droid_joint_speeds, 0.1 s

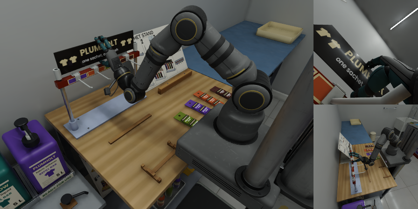R joints -23 46 2 109 21 -104 -13, 590 160 306, 100 -5 0, 0 0 100, 79, tips 13 -5 104, 18 87 105, 3 86 105. Torso joints 587. Base. Camera -43 551 628, 50 -59 -63, -74 -67 4

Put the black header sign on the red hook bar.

[0.00, 0.00, 0.00, 0.00, 0.00, 0.00, 0.00, 0.21, 0.000, 0.000, 0.000, 0.000, 0.000, 0.000, 0.000, 0.000, 0.000, 0.000, 0.000, 0.000, 0.00]
